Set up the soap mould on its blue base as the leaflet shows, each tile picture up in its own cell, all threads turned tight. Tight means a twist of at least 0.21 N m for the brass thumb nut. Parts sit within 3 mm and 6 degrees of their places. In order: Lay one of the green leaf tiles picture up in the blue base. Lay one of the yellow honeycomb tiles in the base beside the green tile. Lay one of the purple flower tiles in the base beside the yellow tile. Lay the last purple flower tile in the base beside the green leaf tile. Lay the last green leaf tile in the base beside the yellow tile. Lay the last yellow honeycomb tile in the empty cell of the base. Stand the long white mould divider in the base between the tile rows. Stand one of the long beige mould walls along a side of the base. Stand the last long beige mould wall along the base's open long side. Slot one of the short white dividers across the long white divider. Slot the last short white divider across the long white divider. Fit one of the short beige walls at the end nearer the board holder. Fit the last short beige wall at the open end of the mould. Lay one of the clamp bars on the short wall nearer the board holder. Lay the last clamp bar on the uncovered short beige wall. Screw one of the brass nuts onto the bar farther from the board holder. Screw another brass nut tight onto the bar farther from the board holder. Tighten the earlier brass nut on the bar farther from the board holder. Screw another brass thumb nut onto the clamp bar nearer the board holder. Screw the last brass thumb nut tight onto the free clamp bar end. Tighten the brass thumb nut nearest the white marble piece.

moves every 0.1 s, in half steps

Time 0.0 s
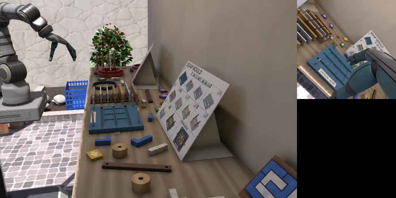C518 R405551542500600500598500522081t513490603i518589604m503590605e320509582

R502500500
R511502512t500506501i500494501m500494500
R525504529500502500500t500511501i500489501m500488500
R545508556500506500500t500511501i500488501m500488500
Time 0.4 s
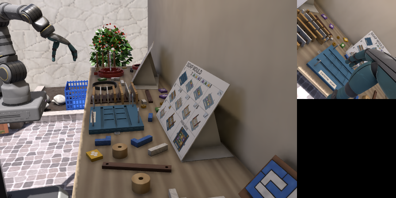C518 R408552545500600500598500521071t513497605i518580606m503581605e320509583

R564512580500508500500t500512500i500489500m500488500
R577516598500510500500t500505500i500498500m500499500
R584518607500510500500t501517500i500490500m500495500
R585518610500510500500t500503500i500498500
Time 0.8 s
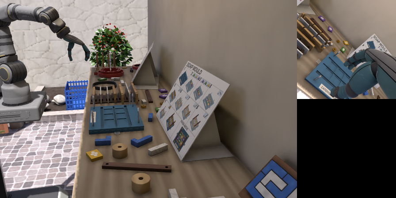C518 R420554561499600500599501516050t513510605i518571606m503574605e322509583

R587518610500510500500t500512499i500493499m500494499
R586518612502510498500t500495500i500502500m500498500
R585518610502510498500i500502500
R584518613502510498500
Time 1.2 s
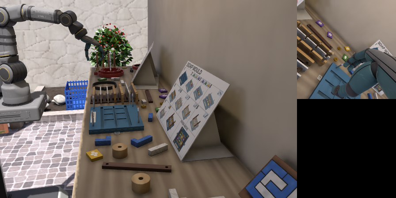C518 R435558581500600500600500510050t513509605i518571606m503571605e330508582

R580518614500510500500
R575520619500512498500
R567522621502512498500
R560524624502514498500
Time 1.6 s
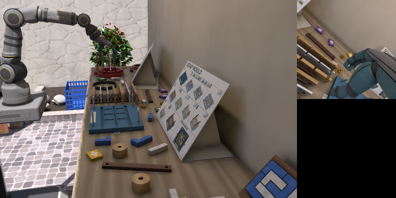C518 R447561602500600500600500503052t513507605i518571606m503571605e343510580

R552526628502514500500
R544528630500516500500
R537530631500518498500
R523530632500518498500
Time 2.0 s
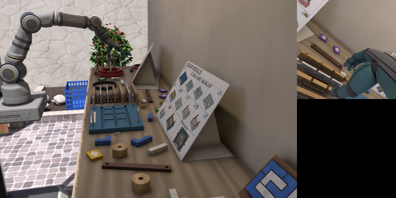C518 R454566624499600499600501493052t513507605i518571606m503571605e358515584

R506532634502518498500
R485534630502520498500
R462536625502520498500
R439536616500520500500
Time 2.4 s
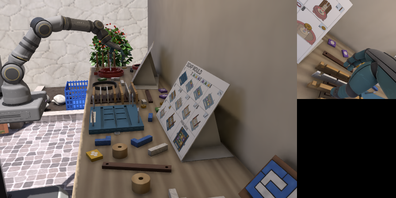C518 R451572647500600500598500482052t513507605i518571606m503571605e366522596

R420534605500520500500
R406532594500520500500
R395532582502520500500
R384530568502518500500e471494527
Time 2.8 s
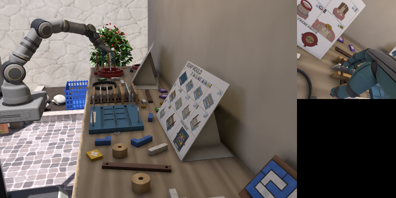C518 R434578664500600500595500470052t513507605i518571606m503571605e363523605

R377528553500516500500
R370524541500514500500
R368522533500512502500
R367522527500512502500
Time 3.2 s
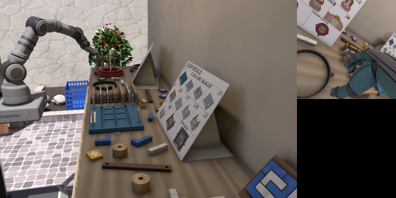C518 R412583671501600500593500462052t513507605i518571606m503571605e356521607

R366522525500512502500
R368522524500512502500
R372518524500512500500
R390516520500512500500
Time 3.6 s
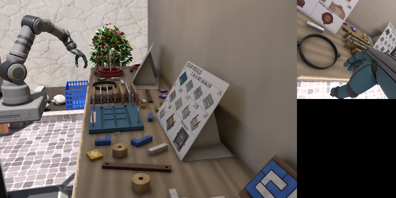C518 R389587675501600500590500456052t513507605i518571606m503571605e349519609

R415512514
R448508507498506502500
hold
R494502499
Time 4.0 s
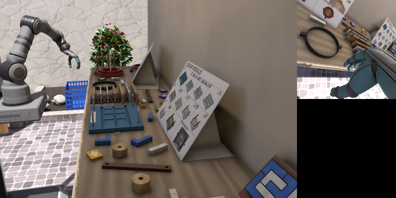C518 R379588677500600500588500452052t513507605i518571606m503571605e347520612

hold
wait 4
R503496497
hold
hold
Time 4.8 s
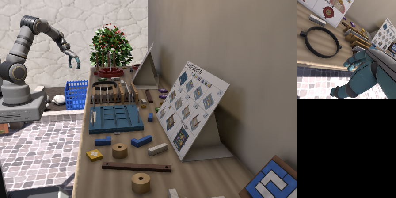C518 R380588677500600500588500452052t513507605i518571606m503571605e347520612

hold
B501501500
B505506499
B514515497
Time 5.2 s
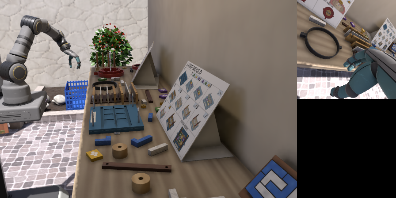C518 R380588678500600500588500452052t513507605i518571606m503571605e347520612

B524526495
B533536494
R505502503500500500500 B539543493
B544548492
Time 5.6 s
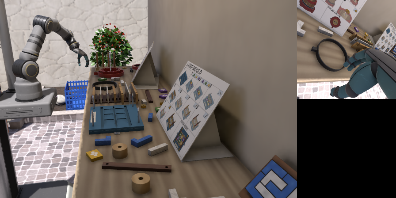C518 R392588694500600500587500451052t513507605i518571606m503571605e357520627

R502500500 B545549492
B545548492
B541545492
B536540493
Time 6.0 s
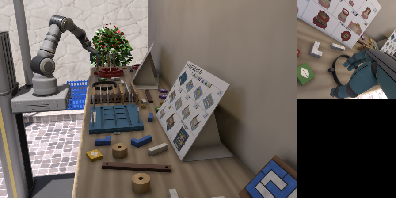C518 R408588715500600500586500449052t513507605i518571606m503571605e371519649

B528531494
B520521496
B510510498
hold
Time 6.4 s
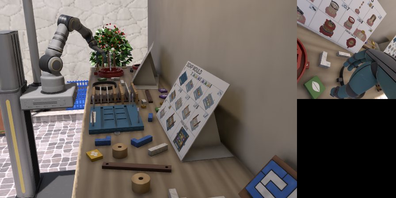C518 R415588723500600500585500448052t513507605i518571606m503571605e378519659

hold
hold
hold
hold
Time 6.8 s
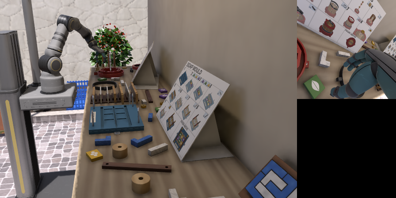C518 R414588723500600500585500448052t513507605i518571606m503571605e378520659

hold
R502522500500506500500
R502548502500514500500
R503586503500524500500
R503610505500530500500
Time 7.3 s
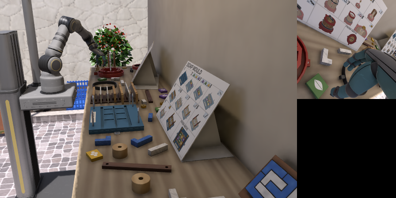C518 R415595723500600500582500442052t513507605i518571606m503571605e380522663

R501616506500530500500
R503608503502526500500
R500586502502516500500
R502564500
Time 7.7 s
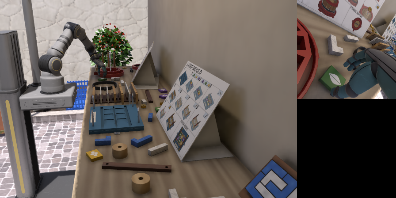C518 R415614724500600500571500430052t513507605i518571606m503571605e384531671

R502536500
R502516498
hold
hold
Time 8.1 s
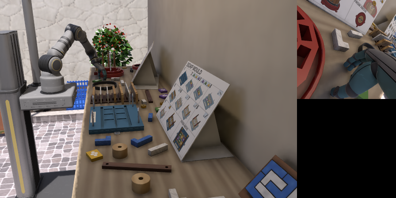C518 R415619724500600500571500429052t513507605i518572605m503571605e384533673

hold
hold
hold
R502476500
R499452496
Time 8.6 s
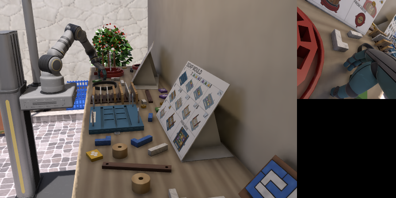C518 R415617724500600500571500430052t513507605i518572605m503571605e384533673

R490426484500492500500
R481416467500484500500
R468420448500476502500
R464438438500472502500
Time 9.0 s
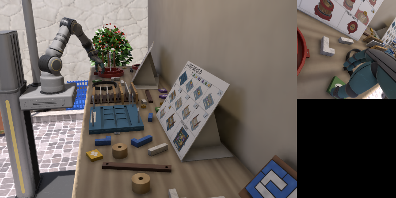C518 R411604719500600501578500437052t513507605i518572605m503571605e380524665

R468476446498476502500
R480508463498482500500
R490520482
hold
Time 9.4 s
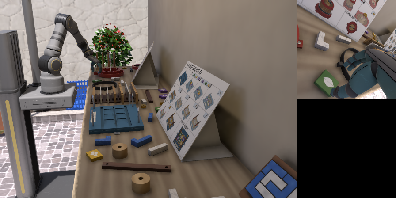C518 R407604713500600500584500445052t513507605i518572605m503571605e376518657

hold
hold
R504516499500502500500
R503534497
R503556497500504500500e522520524
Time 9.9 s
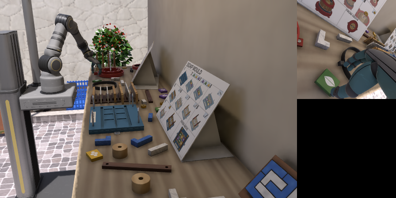C518 R407607712500600500583500444052t513507605i518572605m503571605e377518658

R503568497500504500500
R503564497
R502550498500502500500
R502528498
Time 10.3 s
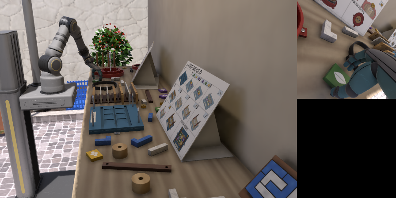C518 R408617712500600499582500443052t513507605i518572605m503571605e380522663

hold
hold
hold
Rt500502500i500498500m500497500
Rt500507500i500492500m500495500
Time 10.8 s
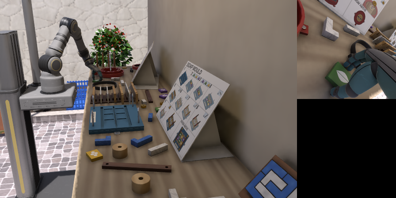C518 R408619712500600500582500443051t513507605i518571606m503571605e381523664

Rt500509500i500491500m500495500
Rt500503500i500495500m500495500
Rt500499500i500496500m500495500
Rt500506499i500495499m500498499
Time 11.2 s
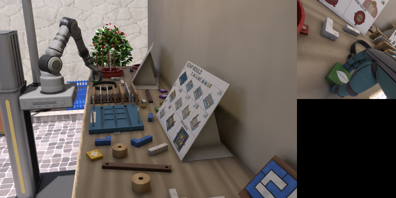C518 R408619712500600500582500443040t513511605i518564606m503564605e381523664

Rt501515497i500491498m500497499
Rt501522495i500488497m500496498
R500494498
R500476498t501521495i499485497m500492498
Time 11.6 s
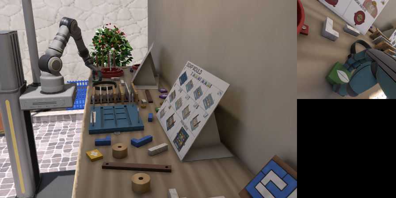C518 R408619712500600500582500443037t513515604i518564605m503565605e380523664

R503452495t502520496
R515424484502498500500
R530410467502496500500m500493499
R553424441500492500500
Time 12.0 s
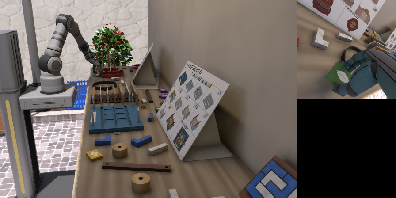C518 R411606709500600501583500444037t513514605i517563605m503564605e378518657

R572450419498488500500t501518496i500487498m500494499
R587476403498486500500t501517497i500488498m500495499
R593486398500484500500t501516497i500489498
R592492396500486500500t501515497
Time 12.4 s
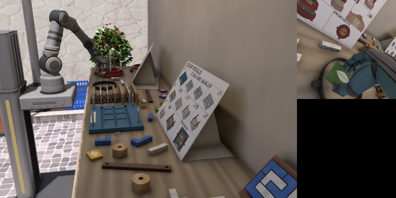C518 R425601693500600500587500451037t513514605i518563605m503564605e374512645

R590492397500484500500t501514498i499490498m500496499
R588494395500484500500t501513498
R585492392500484500500
R580492387500484500500t501514497
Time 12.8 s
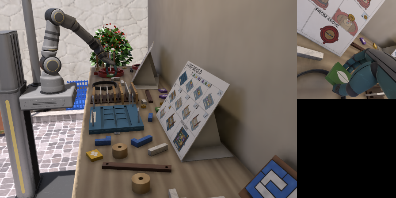C518 R441600675499600500592501460037t513513605i517563605m503564605e370510637

R573492384500484500500t501515497i500490498
R568492381500482500500
R566492379500482498500t501517497i500488498m501495499
R564492378500482498500t502518497
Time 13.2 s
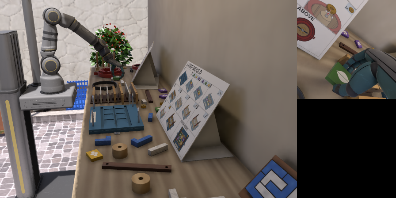C518 R453599655499600500595501470037t513514604i518563605m503564605e368509632

R562492378500484498500
R557492377500482500500
R550492372500482500500
R541492368500480500500t501516497i500489498
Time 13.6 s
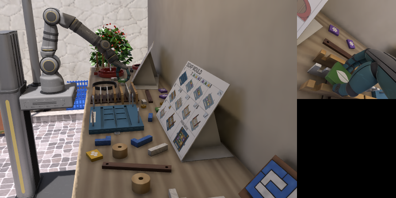C518 R462598634499600501598501480037t513514605i518563606m504564605e370509629

R534490366498480498500
R528490365498480498500t501515498
R524490366498480498500t501514498
R520492365500480500500i499490498
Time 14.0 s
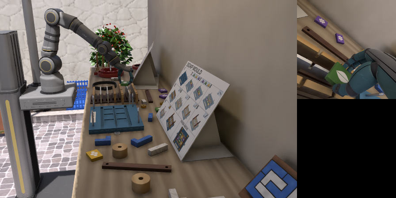C518 R467596610499600500600501491037t513514605i518563606m504564605e374510626

R514492364500480500500m500496499
R503492364500480500500t501514498
R495492366500480498500i500491498
R487492366500480498500
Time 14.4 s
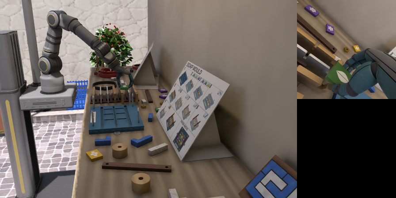C518 R468595587500600501600500503037t513513605i518563605m504564605e380513618

R483494365500480498500t501515497i500490498
R479500367498480500500t501516497
R481514373498482500500t501517497i499489498m500495499
R485546401498486500500
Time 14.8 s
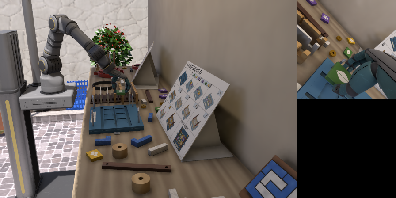C518 R465596564500600500599500514037t513514605i518563605m504564605e385517607

R489574431500490500500
R495580466
R499566486
R500538498
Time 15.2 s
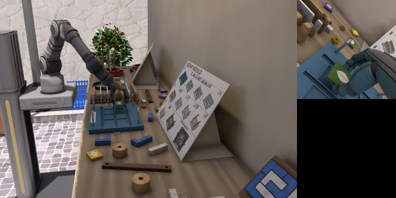C518 R464609558500600500598500517037t513514605i517563605m504564605e390524598

R500518502
hold
hold
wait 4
R498500502
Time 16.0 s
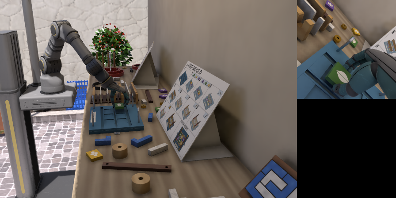C518 R464610558500600500599500517037t513514605i517563605m504564605e390524597

hold
hold
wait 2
R502500502498500500500
R505502503498500498500
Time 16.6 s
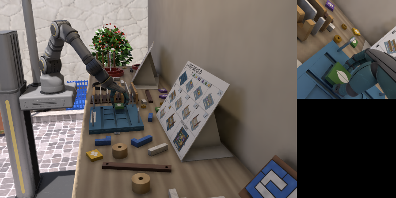C518 R464610558500600500599500517037t513514605i517563605m504564605e390524598

R505506505
R503508503
R500512502
R500514500
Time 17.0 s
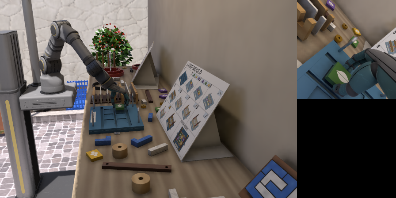C518 R464612559500600499599500517037t513514605i517563605m504564605e390524597

R500514500
R500512500
R500510500
R502510500
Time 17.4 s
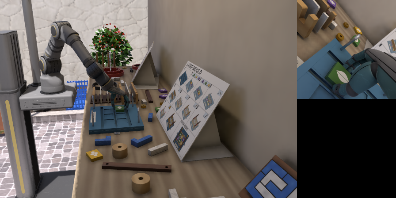C518 R464614558500600499599500517037t513514605i517563605m504564605e390525597

hold
hold
R500500502t501515497
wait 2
Rt501512498i500492498m500497499
